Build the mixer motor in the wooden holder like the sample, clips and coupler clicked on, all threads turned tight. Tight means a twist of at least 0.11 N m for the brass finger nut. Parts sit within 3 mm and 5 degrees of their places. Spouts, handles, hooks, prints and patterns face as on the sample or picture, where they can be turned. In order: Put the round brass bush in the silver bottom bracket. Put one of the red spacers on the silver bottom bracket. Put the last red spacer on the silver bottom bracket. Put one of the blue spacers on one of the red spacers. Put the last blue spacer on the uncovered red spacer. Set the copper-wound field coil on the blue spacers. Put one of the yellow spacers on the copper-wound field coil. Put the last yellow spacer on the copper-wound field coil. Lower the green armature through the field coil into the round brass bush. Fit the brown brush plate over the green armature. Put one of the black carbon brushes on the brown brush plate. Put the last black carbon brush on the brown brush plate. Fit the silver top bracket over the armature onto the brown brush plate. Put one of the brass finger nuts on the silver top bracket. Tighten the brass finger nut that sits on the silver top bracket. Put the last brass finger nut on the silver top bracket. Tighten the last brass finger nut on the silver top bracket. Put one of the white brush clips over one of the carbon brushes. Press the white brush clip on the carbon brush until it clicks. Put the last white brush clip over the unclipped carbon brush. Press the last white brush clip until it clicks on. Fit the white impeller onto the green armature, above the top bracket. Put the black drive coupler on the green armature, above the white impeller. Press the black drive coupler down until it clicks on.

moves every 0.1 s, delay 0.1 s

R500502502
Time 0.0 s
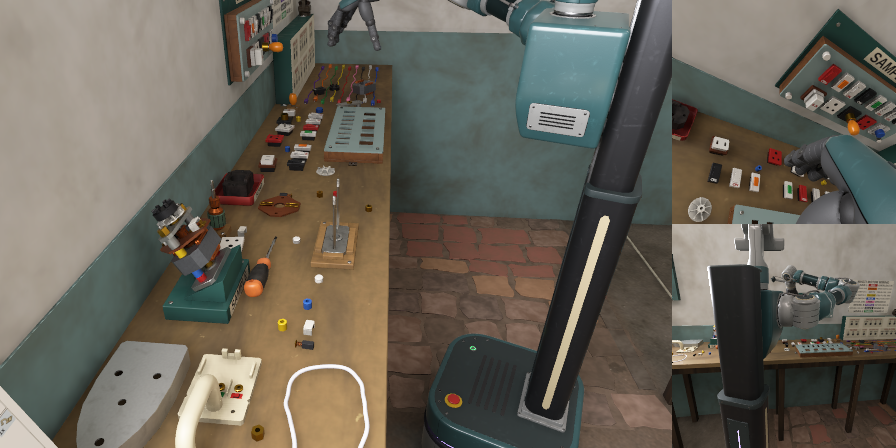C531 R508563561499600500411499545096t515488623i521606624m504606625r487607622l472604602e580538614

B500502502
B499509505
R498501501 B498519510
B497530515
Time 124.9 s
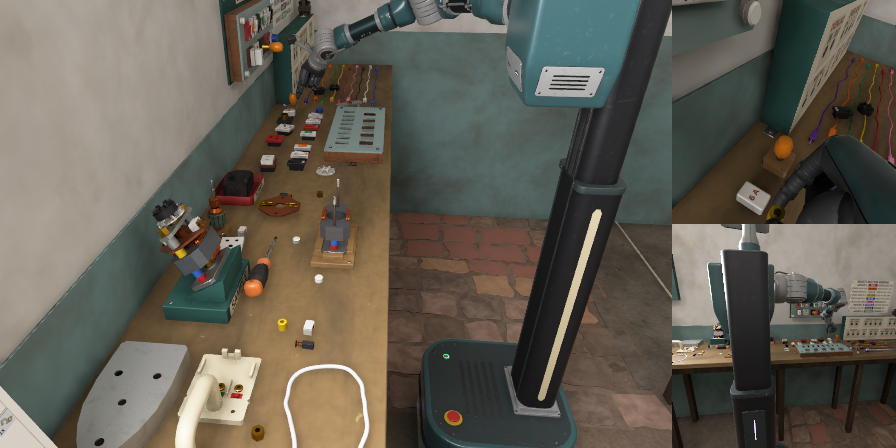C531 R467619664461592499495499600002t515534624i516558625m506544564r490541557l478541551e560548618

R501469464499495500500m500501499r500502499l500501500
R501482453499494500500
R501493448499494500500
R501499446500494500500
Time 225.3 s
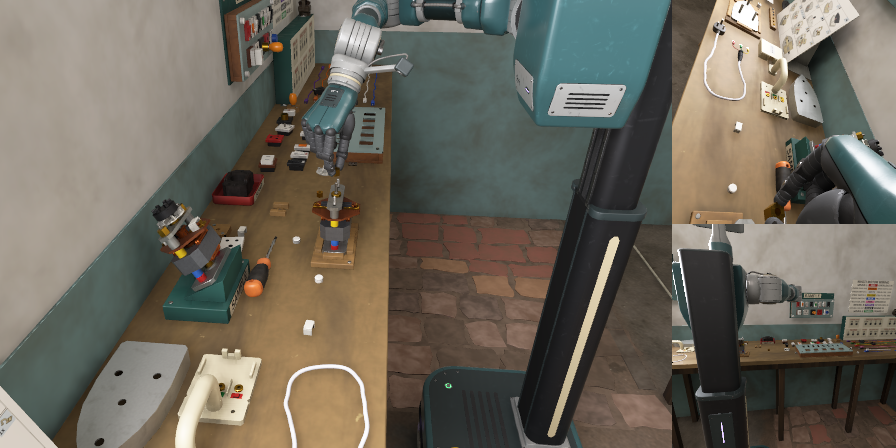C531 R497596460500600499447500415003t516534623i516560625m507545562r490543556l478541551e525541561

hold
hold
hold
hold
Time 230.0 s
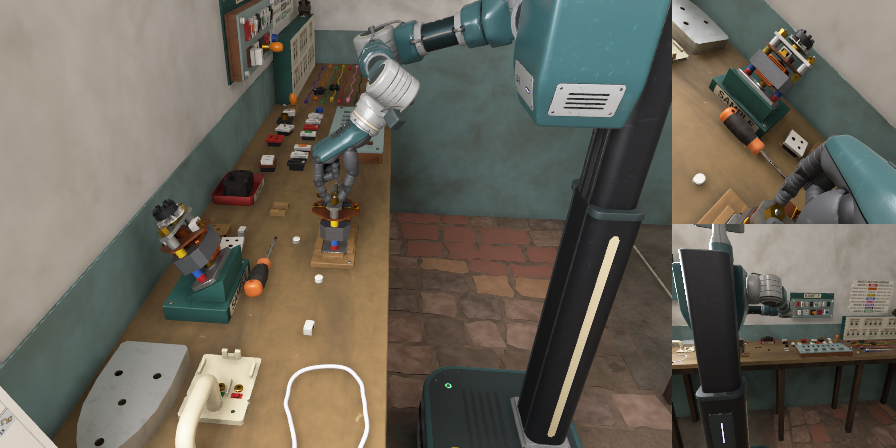C531 R497612461500600497400499497003t516534624i516559625m507545562r490543556l478541551e522565549

R500500498501556499500e477474447
R500500499501556498500e482472450
R500500499501556499500i501491497e487474456
R500500499502546499500t501504499i500496499e491475465
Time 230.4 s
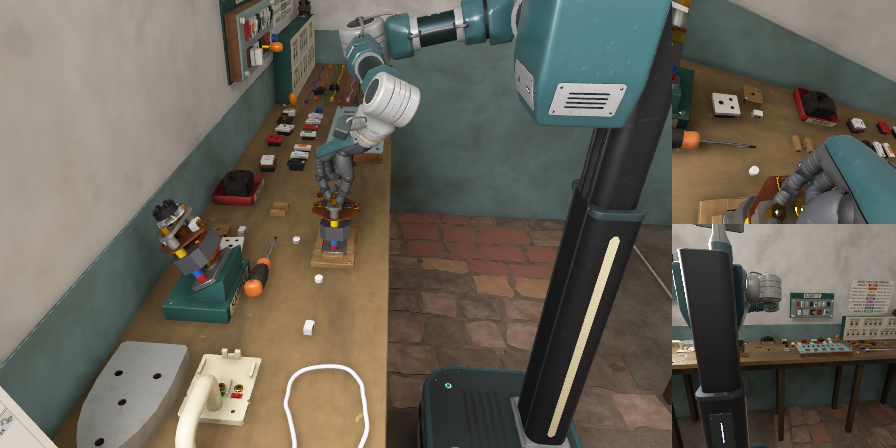C531 R497612461499600496430502572003t515534624i516559625m507545562r490543556l478541551e514557528

R500499499503530499500t500499500i500501500e495481476
R500499499502515499500
Rt501498500i500501500e499494495
R501500500500501500500t501498500i500502500
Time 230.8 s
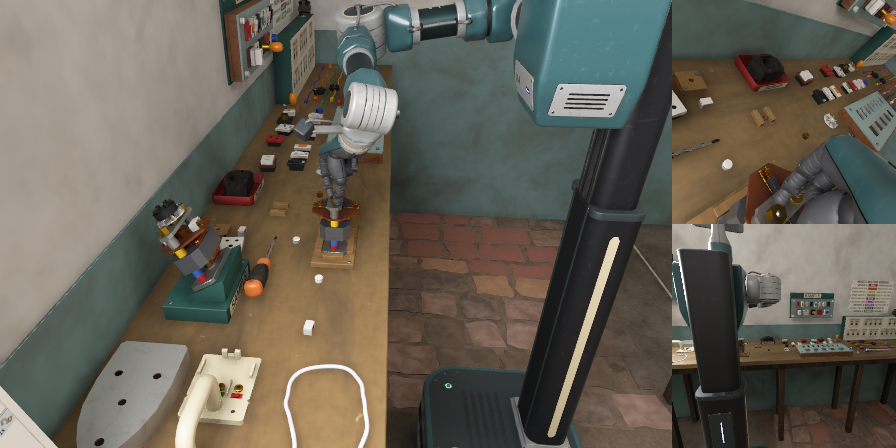C531 R496612461499600499462500593006t515532624i516561625m507545562r490543556l478541551e511550517

hold
Ri500501500
R501500499500485500500t500498500i500501500m500499505r500498504l500500503e498477502
R500500499501465500500i500502500m500498507r500499503l500499503e497457507
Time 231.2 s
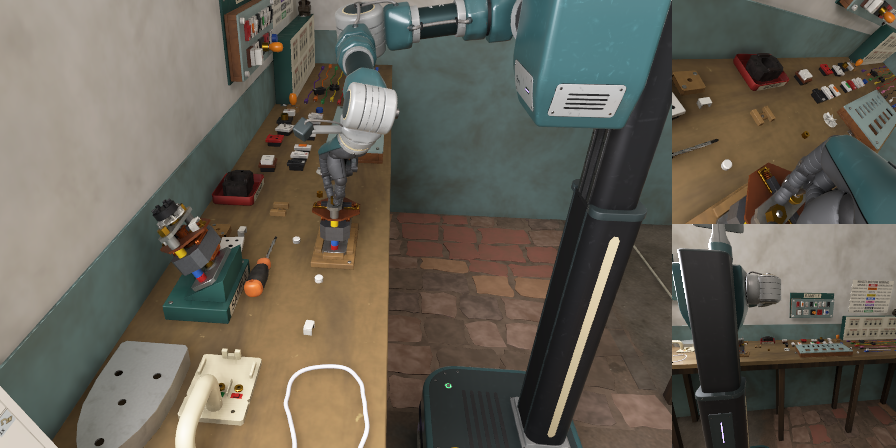C531 R496612461499600499460501592008t515531624i516563625m507545562r490543556l478541551e511549517

R500499500501453500500i499502501r500498506l501498506
R502500500500450500500t500500501m499500508r500498508l501498506
R502500501500450500500t500502500i500499500r500499506e505485536
R501500500500451500500t500500501i500498500
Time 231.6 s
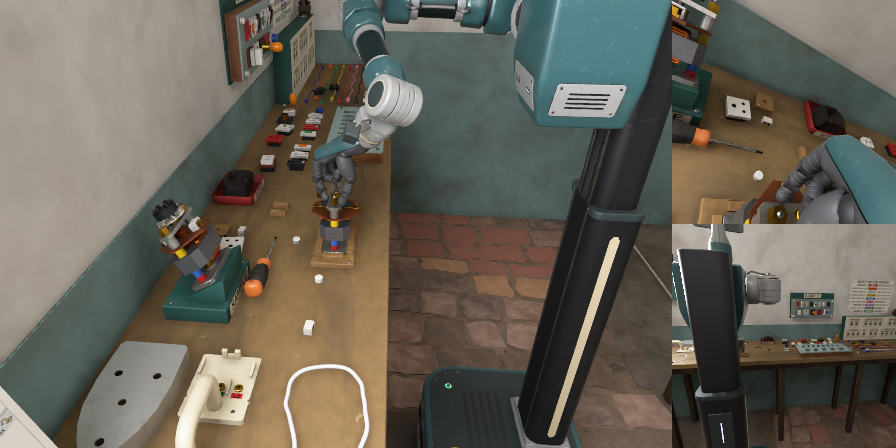C531 R496612461499600499411500546010t515529624i515565626m506543572r490540564l479539558e511534523

R501500499500463500500t500505500i500494500r500500501
R501499499500481500500
R501500499499508500500t500502499i500498499
R500500499499534500500t500506498i501494498m500500499r500500499
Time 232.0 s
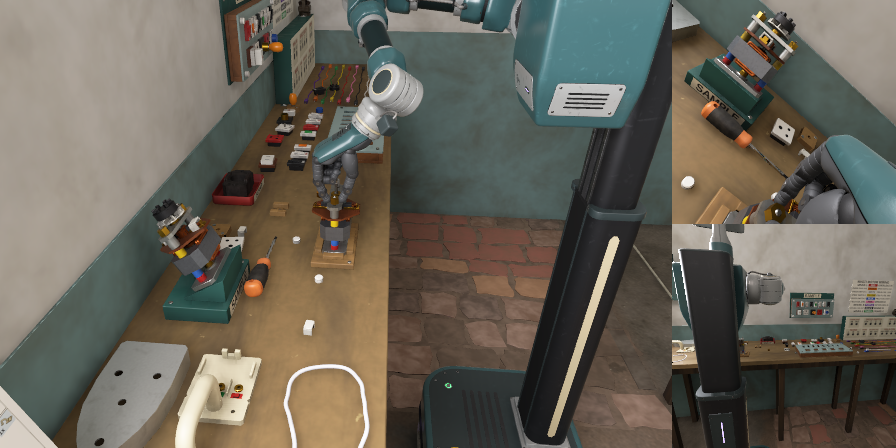C531 R496612461500600500400500505005t515532625i515560626m506543574r490540566l479539559e513530535

R500500499500547499500t501512496i502489496m500500497r500500497l500500498
R501500499500551499500t502516496i502487496l501500497
R501500499501551500500m500500497r500500497
R501500499501551500500t503513496i501489496
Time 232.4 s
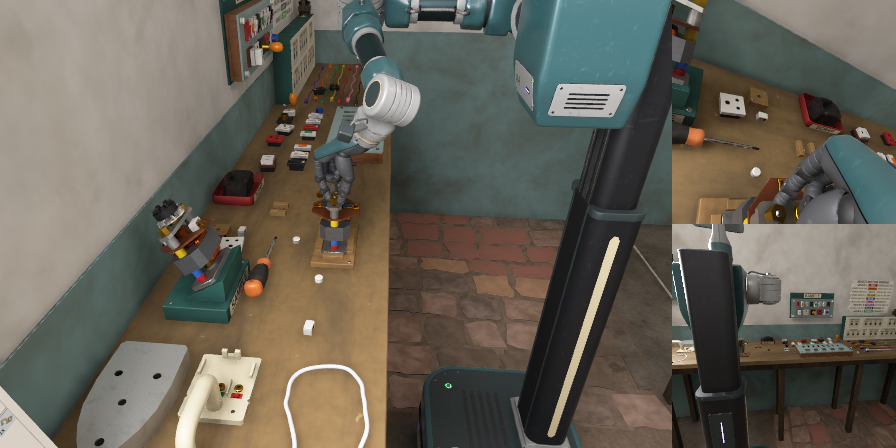C531 R496612461500600498425501566003t514533624i516559625m506544572r490540563l479539557e511537524

R501499499501538500500t502506498i501495498m500500499e498496476
R501499499501520500500t500499500i501500500m500500501r500500501l499500501
R501499499501492501500t500498500i500501500
R500500499500464501500t500498500i499501500
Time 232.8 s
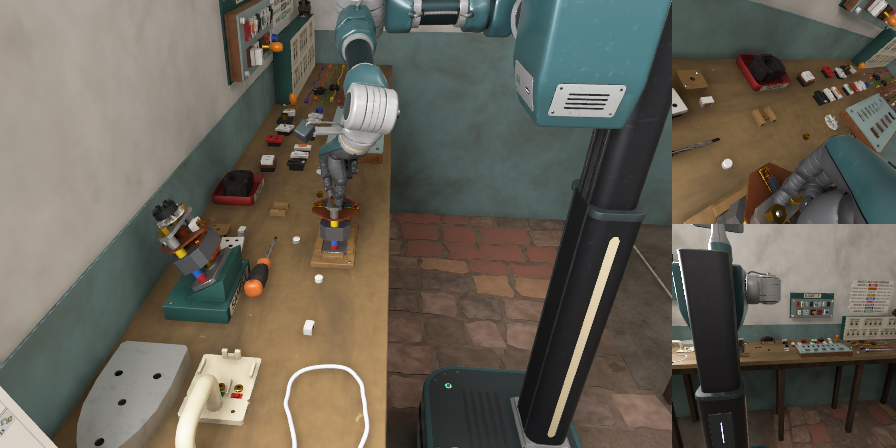C531 R496612461500600500459500591005t513532624i516560625m506544571r490540563l479539557e510539514

R501499500500448500500t500497500i499502500e502489528
R501499500500445500500t500497500i500503500
R501500500500445500500t500498500
R501499500500444500500r500500501
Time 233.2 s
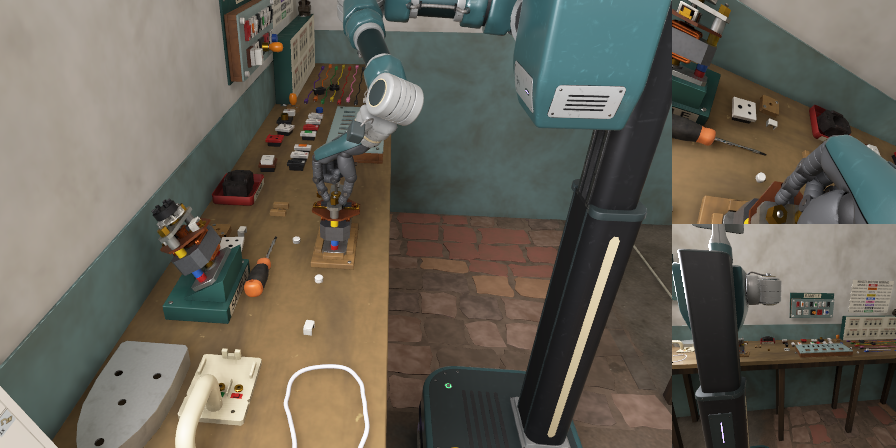C531 R496612461500600499408500539009t513529624i516562625m506544572r490540563l478539557e511533524

R501499499500444500500t501500500i499502500m500500501l501500501
R501500499500445500500t501501500i499500500m500500502r500500502l501500502e515482542
R501500499500445500500t501501500i499500500
R501500499500446500500t501500500e513473519
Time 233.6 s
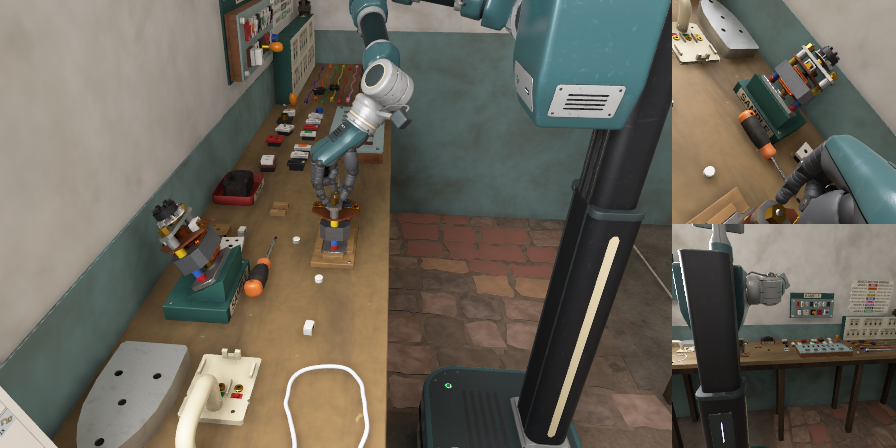C531 R497612461500600500409500458010t514529624i515564625m506544573r490540565l479539559e516525542

R500499499499456500500t501505500i500496500r500500501e509474505
R499499498499471499500e505481499
R500500499499496499500i501495500
R500500499500524500500i500497499
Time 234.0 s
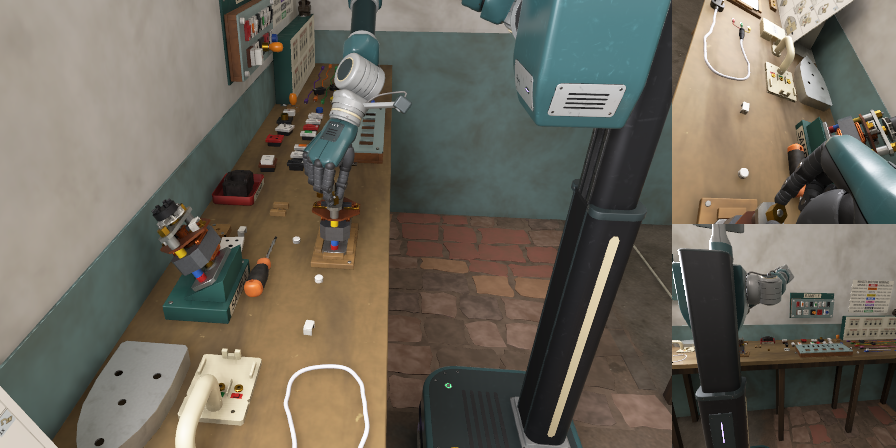C531 R497612461500600500444500417005t515532624i515561626m506544574r490540566l479539559e520515546

R500500500500543500500t501507498i501494498m500500498r500500498l500500499
R500500500500551500500t502511496i502489496m500500497r500500497l500500497e488530485
R500500499500555500500t502513496i502487495m500500497l501500497
R500499498500556500500t501511496m500500497r500500497
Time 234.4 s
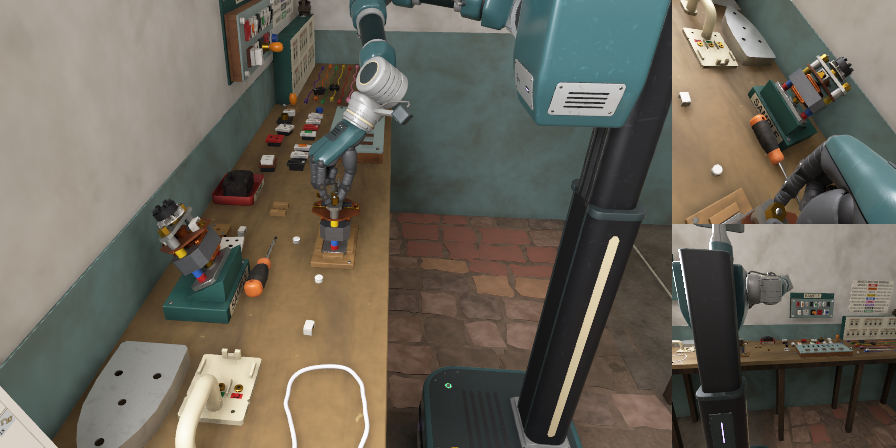C531 R497612461501600499406500466003t515534624i516560625m506544572r490540564l479539557e517527547

R501499499501556500500t501513496i502487496m500500497r500500497l501501498
R501499499501556500500m500500497l500500498
R501499499501556500500m500500497r500500497l500500498
R501500499501556500500t503514496m500500497l500500498e494506459
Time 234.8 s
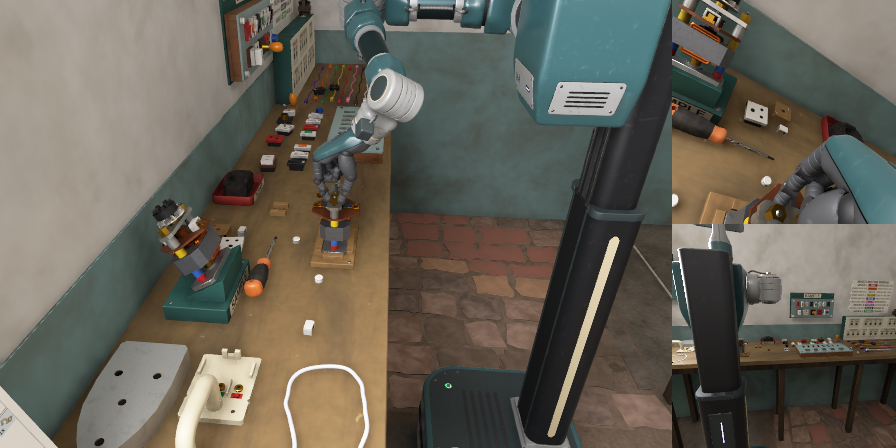C531 R496612461500600498412501547003t514533624i516559625m506544568r491540561l479539555e512537530

R501500500501551500500t502509497i501492497m500500499
R501499499501538500500t500502499i500498499m500500501r500500501l500500501e498497475
R501499499501523500500t500499500i500501500m500500502
R501499499501510500500t500499500i500501500
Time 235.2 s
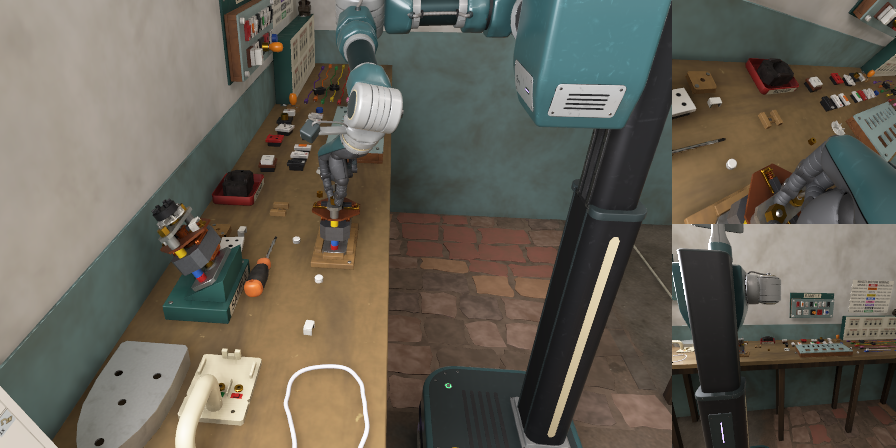C531 R496612461499600499458501591005t514532624i516560625m506544567r491540560l479540554e510539516

R501500500500503500500t501498500i500502500
Rt501498500i500502500
Rt500497500i499503500
Rt500498500
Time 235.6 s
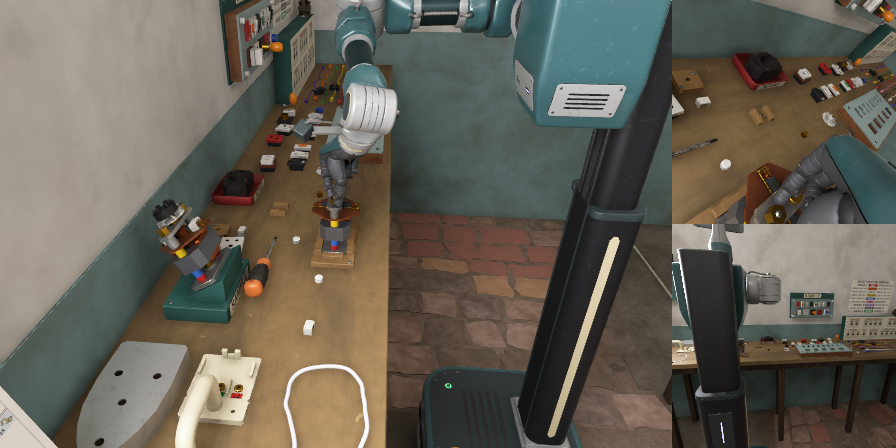C531 R497612461499600499463500593009t514530624i516562625m506545568r491540560l479539555e510539514

R501500499500499500500i499502500m500500502r500500502l500500502
R501500499500483500500t501500500i500502500m500499504r500501503
R500500499500462500500t501500500r499501503e501478512
R501499500501449500500i500501500m500499503r499500503l500500502
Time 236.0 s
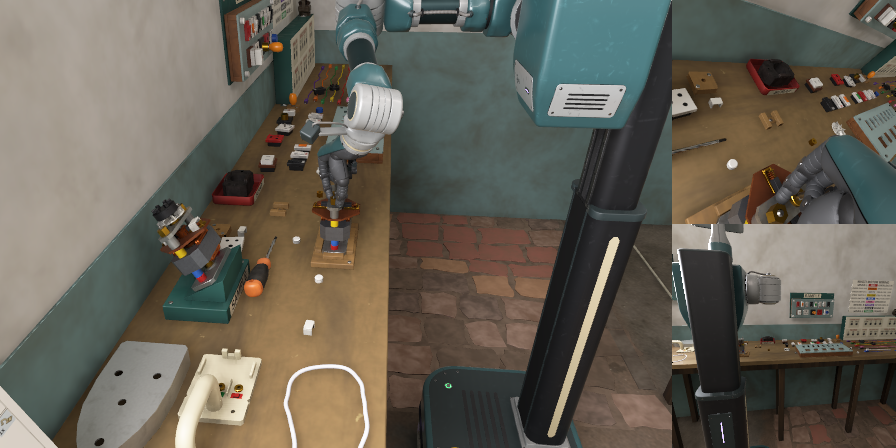C531 R496612461499600499447500585011t514528624i515565625m506544571r491540563l479539556e510538515

R501499500501445500500m500500502
R501499500500444500500m500500502r500500502l500500502
R501499499500444500500e509488545
R501499499500444500500
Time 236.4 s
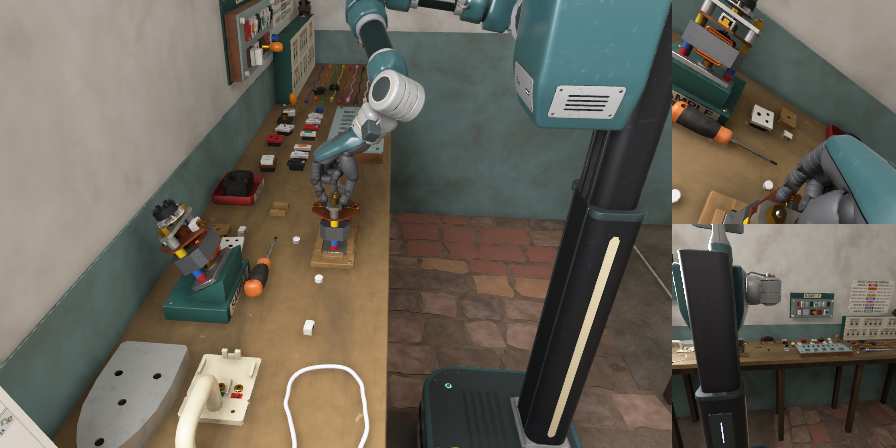C531 R496612461500600500402500519011t515528624i515565625m506543574r490540565l478539559e512527526

R501500499500445500500i500499500l501500501
R501500499500445500500t500502500i500497500
R501500498499446500500t500499500i499500500e514474523
R500499499499456500500t500504500i500495500e510474510
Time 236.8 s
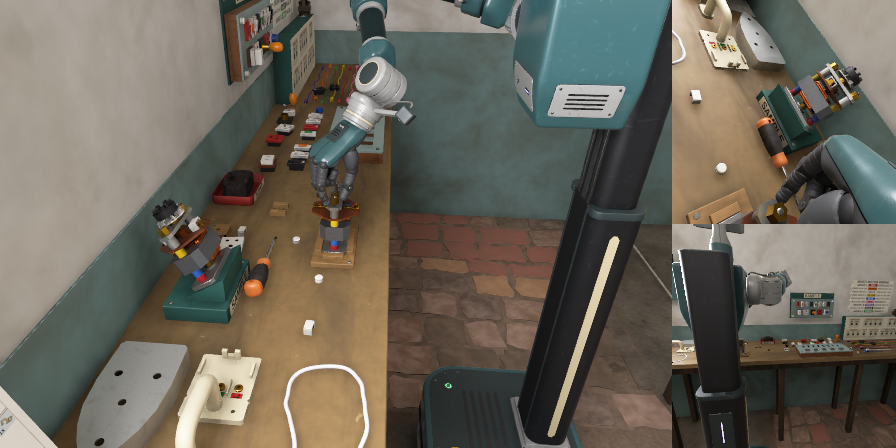C531 R497612461499600501420500441010t515529624i515564625m506543574r490540566l479539560e518522544

R499498499499470499500e505486502
R500499498499494499500i501495500e502512512
R500500499499520499500t500503501i500499500
R501501500500536499500t501503499i501496499
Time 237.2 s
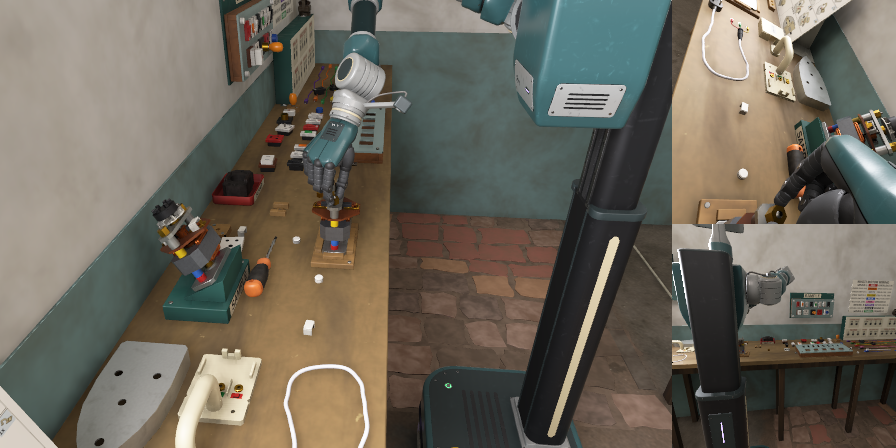C531 R497612460500600500439500420006t514531624i516560626m506543574r490540566l479539560e520517548

R500500499500545500500t501508498i501490497m500500498r500500498l500500498
R500500499501552501500t501512496i502484495m500500497r500500497
R500500499501555500500t501512496i502485495m500500497l501500497e484520462
R500500499501556500500t501514496i503485495m500500497r500500497
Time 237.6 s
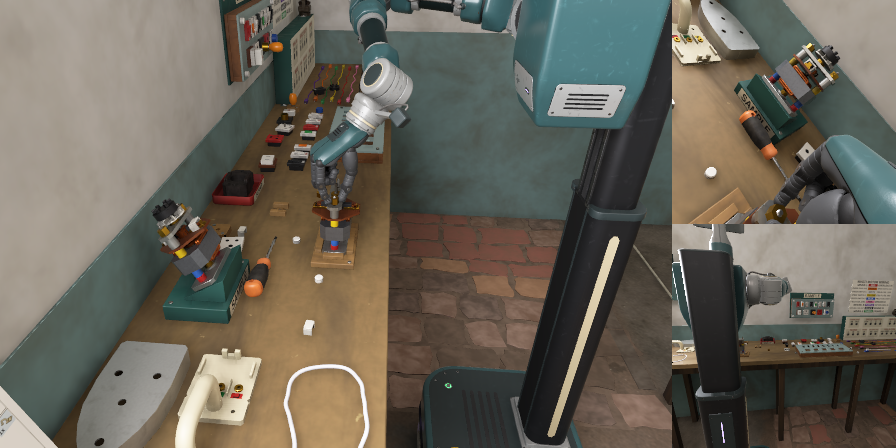C531 R497612461501600499402500478004t515533624i516559626m507544572r490540564l479539558e516531545

R501500500501556500500m500500497r500500497l501501498
R502500500501556500500m500500497r500500497l500500498e490514455
R502500499501556500500m500500497r500500497l500500498e493507456
R501500499501555499500t501512496i501488495l500500498
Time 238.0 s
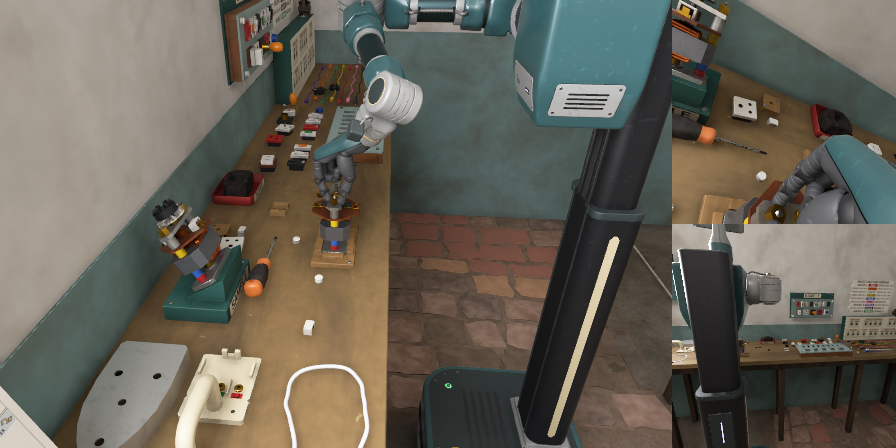C531 R496612461500600498418501557003t515533624i517558626m507544568r490540561l479540555e511538527

R501499499501543500500t500505499i500495499m499500500r500501500l500501500
R501500499501527501500t500499500i500501500m500500502r500500502l500500501e499492480
R501500499501496501500
R501500500500465500500t500498500i500501500
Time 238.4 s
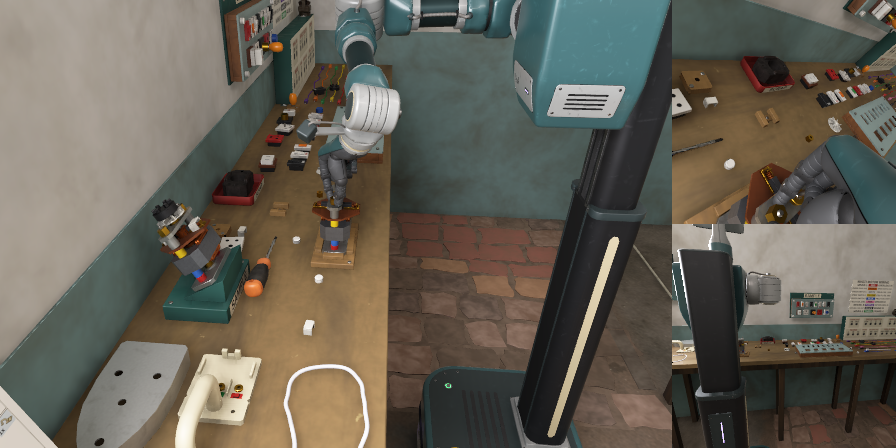C531 R496612461499600499458500591006t514531624i517560626m506544568r490540561l479540555e510540515

R501500500500448500500t501498500i500502500e502485528
R501499500500444500500t501495500i500504500l501500501
R501499500500444500500t500497500i499504500m500500502r500500502l500500502
R501499499500444500500t500499500l501499502
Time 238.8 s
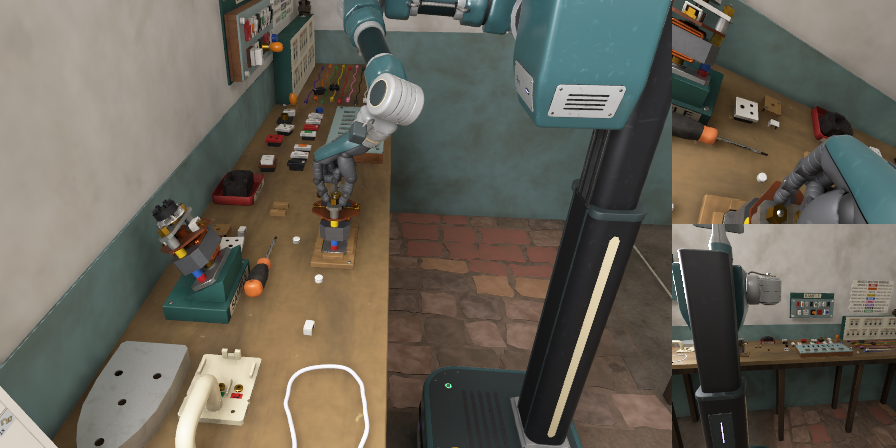C531 R496612461500600499407500537010t515528624i517563626m507544569r490540561l479540555e511532524

R501499499500444500500m500500502r500500503l500499502
R501499499500444501500t500502500i499499499m500500502l500500502
R501499499500445501500m500500502r500500502l500500502
R501500499500447500500i499498500m500500503r500500502
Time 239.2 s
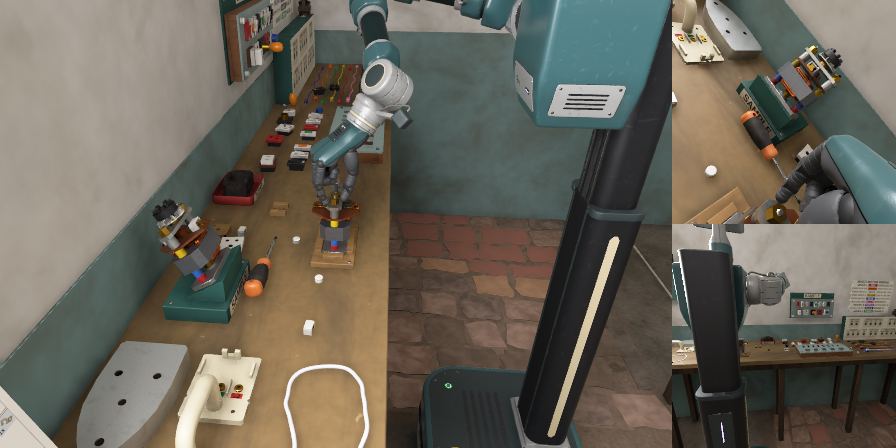C531 R497612461499600500410500456010t515529624i515564625m507544572r490540565l479539558e516524542

R500499498499457499500t500505500i500496500
R499499498499472499500e504481497
R500499498499499499500t500505500i500495500
R500500499499527499500t501504499i501495499m499500499r500500499
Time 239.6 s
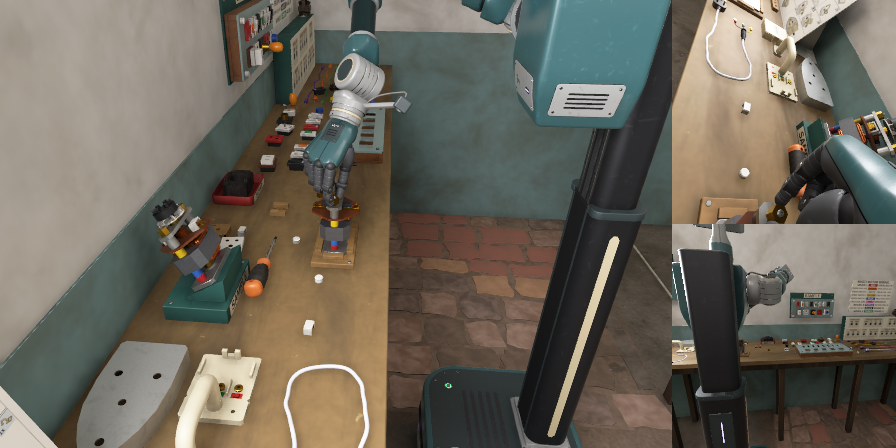C531 R497612461500600500445500417006t515532625i515561625m507544574r490540566l479539559e520515546

R500500500500544500500t501510497i501491497m500500497r500500497l500501498
R500500500500552500500t502514495i502486495l501500497e488529483
R500500499500555500500i502486495m500500497r500500497l501500497
R500500499501556501500t501514496i503485495m500500497r500500497l501501498
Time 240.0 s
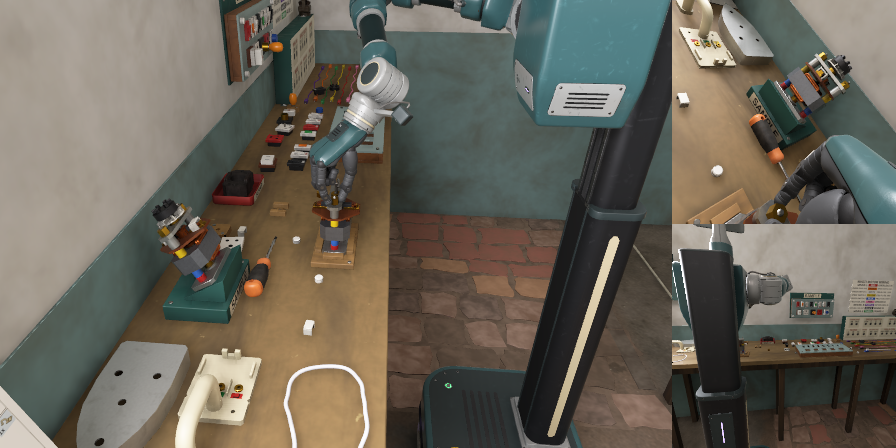C531 R497612461501600499405501468004t515533624i516560625m507544572r490540564l479539557e517528546

R500499500501556500500m500500497r500500497l500500498
R501499500501556500500i502486495m500500497r500500497l500500498e489517456
R501500500501556500500t501515495m500500497r500500497l500500498e492514457
R501500500501556499500t501513496i501488496m500500497l500501498e495508460
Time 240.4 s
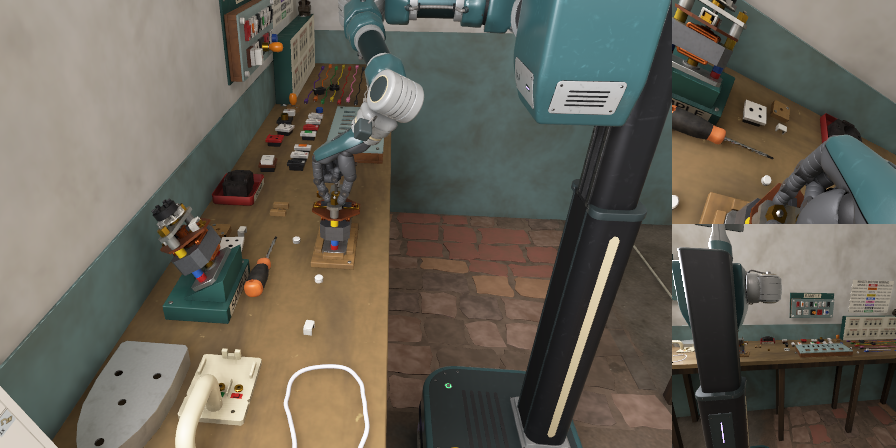C531 R496612461500600498413501548004t515533625i516559625m507544568r491540560l479540554e511536529

R502499500501550499500t500508498i501493498m500500499l500500499
R502499500501536500500t500501500i501499500m500500501r500500501l500500501e499503479
R502500500501521501500t500499500i501500500m500500502e500509490
R502499500501509501500t500498500i500501500
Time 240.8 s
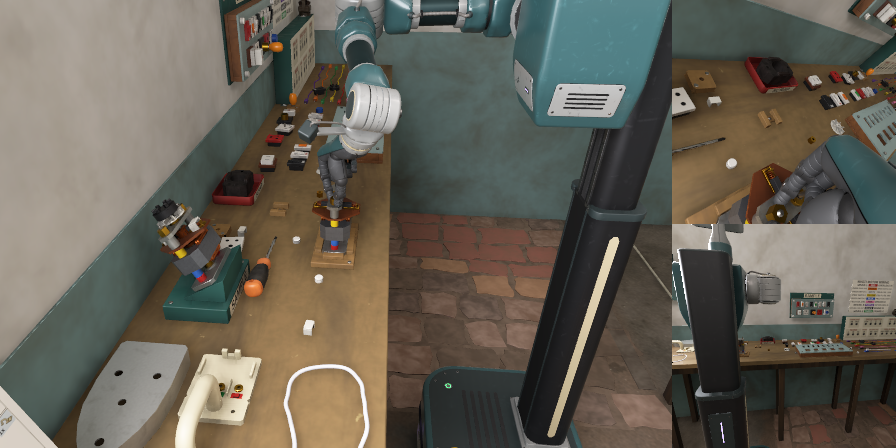C531 R496612461500600499459501591005t515532625i516560626m507544567r491540559l479540554e510539516

R501500500t500498500i499501500
Rt500497500i499502500
Rt500497500i500504499
Ri500503499
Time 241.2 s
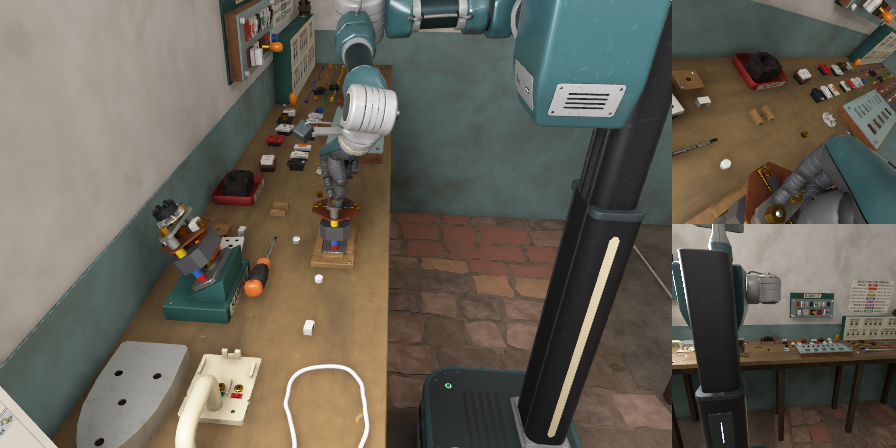C531 R497612461499600500463500593009t515529625i516562626m507544568r491540560l479540554e510542515

Rm500500502r500500502l500500502
R501500500500496500500r500501504l501498503
R501500499500477500500m500500502
R500499499500457500500m500500502r499501503l500499502e501466513
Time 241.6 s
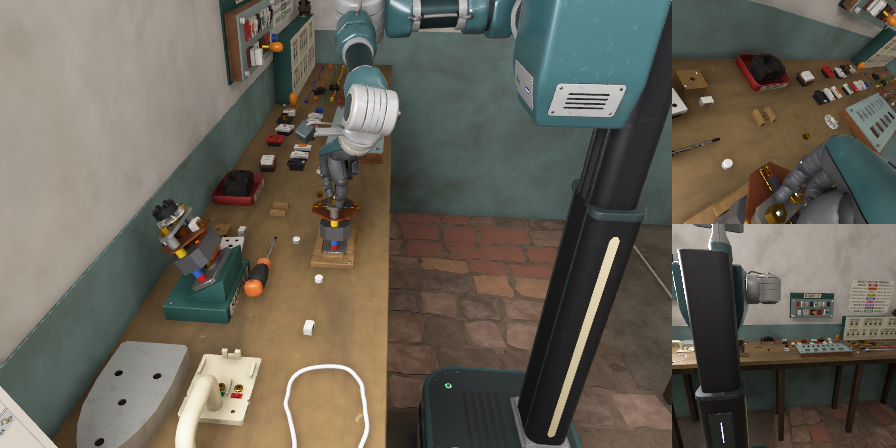C531 R497613461499600500457500590012t515528625i516565625m507544570r491540563l479539556e510541515

R501499500500447500500m500500502r499500502e502469526
R501499500500445500500t500501500m499500502l500500501
R501500500500445500500m499500502r500500502l500500501
R501500500500444500500m500500502r500500501
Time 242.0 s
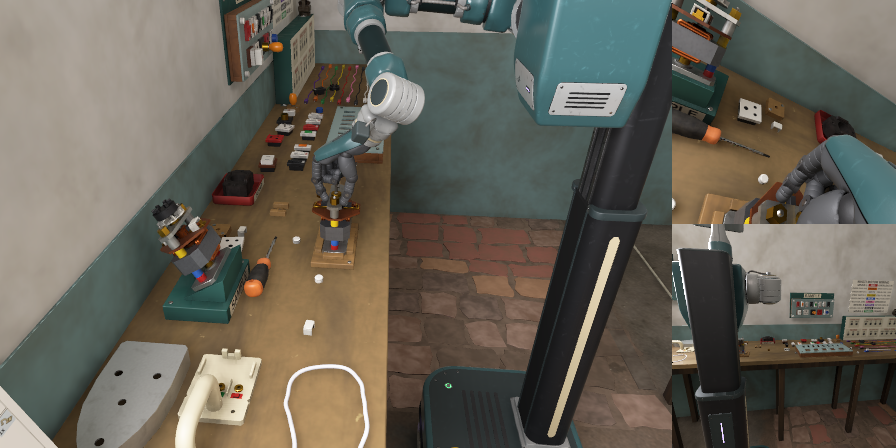C531 R496612461500600500406500534012t515528625i516565625m506544572r490540565l479538558e511530524

R501499499500444500500m500500502l500501501
R501499499500445500500t500501500
R501499499499446500500t501505499i500498500e516480532
R500500499499448500500t500503500i499500501
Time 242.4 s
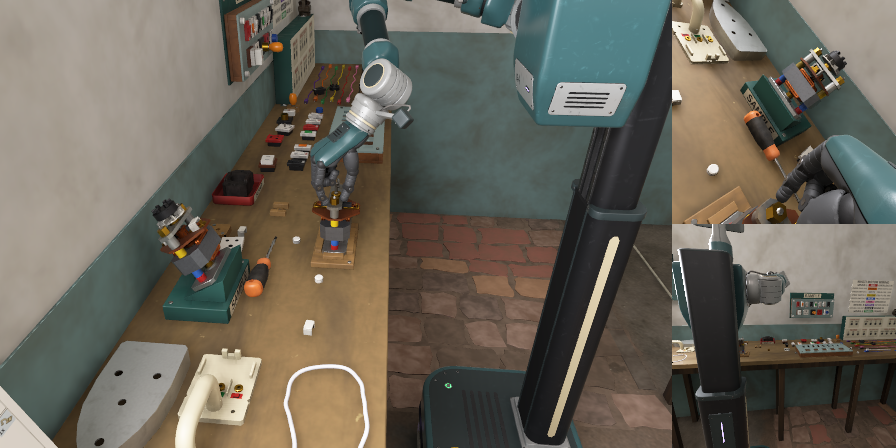C531 R497612461500600501412500453011t515529625i516565625m506544574r490540566l478539559e516523542

R500499499499459500500t500505500i499497501e509478507
R499498498499475499500t500504500i500495500e504491504
R500500498499502499500t500501499i500497499
R500500499499526500500t500506498i501493498m500500499r500500499
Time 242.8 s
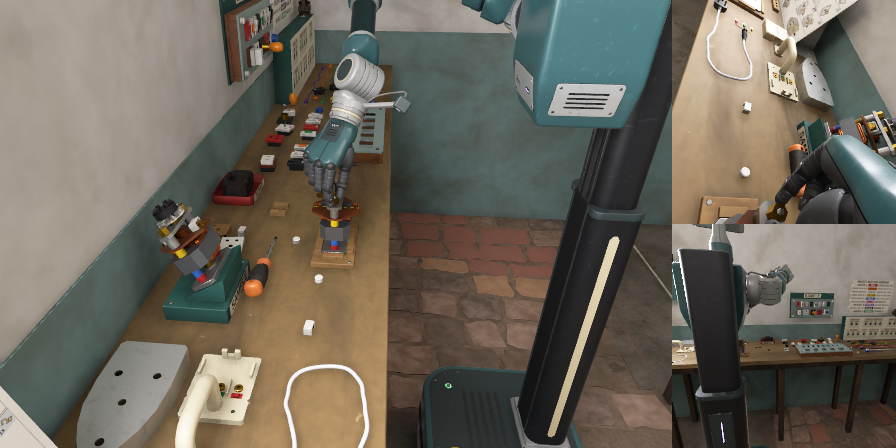C531 R497612461500600500444500417006t515532625i515562626m506544574r490540566l478539559e520515546

R500500500500539500500t501513496i501490497m500500497r500500497l501500497
R500500499500548500500t502515495i502486495
R500500498500553500500m500500497r500500497e485522469
R500499498501555500500t502514496i502488496m500500497r500500497l501501498
